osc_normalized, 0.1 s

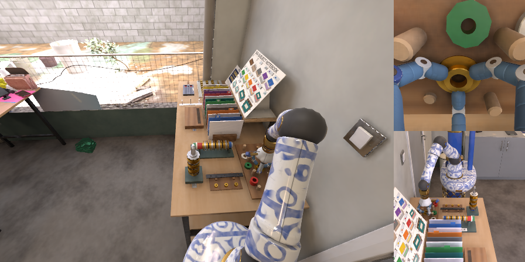R 501 -218 13, 0 1 -100, 87 -50 0, 30, tips 0 -23 131, 20 10 132, -20 10 132. Base. Camera 23 146 735, 73 -4 -68, -5 -100 0

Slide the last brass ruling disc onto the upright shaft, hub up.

[0.000, 0.000, 0.044, 0.000, 0.000, 0.000, 0.79, 0.000, 0.000, 0.000, 0.000, 0.000, 0.000, 0.000, 0.000, 0.000, 0.000, 0.000, 0.000]
